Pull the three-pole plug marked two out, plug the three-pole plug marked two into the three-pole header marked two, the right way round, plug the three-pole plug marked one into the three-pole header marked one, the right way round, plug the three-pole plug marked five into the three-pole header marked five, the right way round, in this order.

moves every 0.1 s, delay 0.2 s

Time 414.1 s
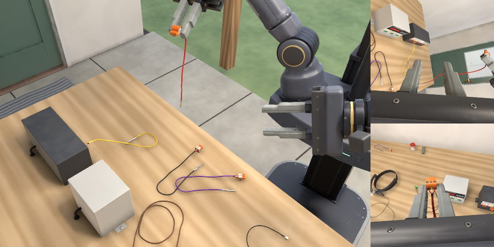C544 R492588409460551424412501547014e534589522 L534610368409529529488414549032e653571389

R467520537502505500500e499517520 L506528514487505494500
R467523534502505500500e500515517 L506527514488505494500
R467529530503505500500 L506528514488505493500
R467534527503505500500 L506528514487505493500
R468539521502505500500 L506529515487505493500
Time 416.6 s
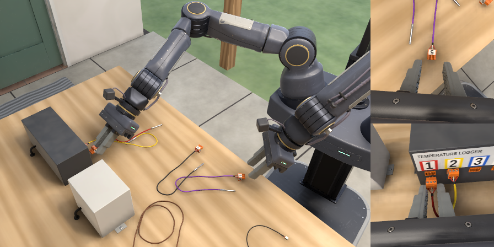C544 R435683413440558445433500574014e506635514 L541682396450586502504500600032e624574407

hold
hold
hold
hold
hold
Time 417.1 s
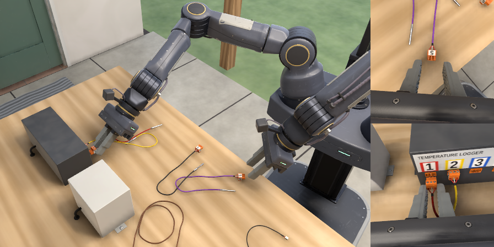C544 R435683413440558445433500574014e506635514 L541682396450587502504500600032e623574407

R501498500
hold
R501498499
hold
hold
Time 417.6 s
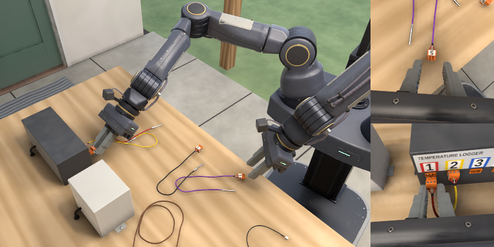C544 R435683413440558445433500574014e506635514 L541682396450587502504500600032e623574407

hold
R501499500
R500499499
R498499497
R497499496
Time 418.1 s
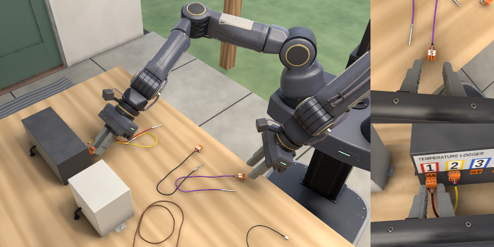C544 R435683412440558445433500574014e506635513 L541682396450587502504500600032e623574407

R499499497500501501500
Re499504498
R501499500500500500500
hold
hold
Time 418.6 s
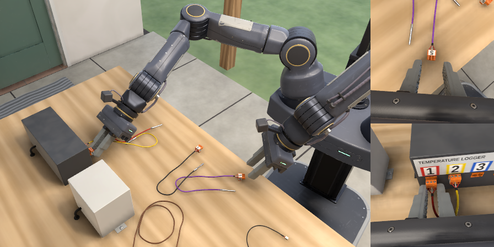C544 R434683411439557446434500575014e506636512 L541682396450587502504500600032e623574407

R499498498
R497498496
R495498494
R494498493
R494498494
